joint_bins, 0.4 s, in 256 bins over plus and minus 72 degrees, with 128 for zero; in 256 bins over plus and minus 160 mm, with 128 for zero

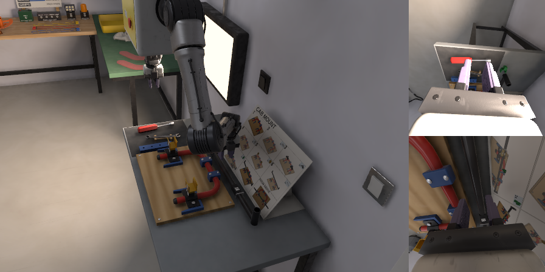R joints 0 35 -52 102 21 -73 -38, 257 -200 100, 0 0 -100, 100 -1 0, 35. L joints 4 73 -91 132 4 -59 -7, 62 320 208, 1 0 -100, 99 -10 1, 26. Torso joints 705. Base. Camera -266 -1189 993, 31 75 -58, 94 -35 6

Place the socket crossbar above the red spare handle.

130 121 126 109 126 139 125 94 128 128 128 128 128 128 128 70 128 128 128 128
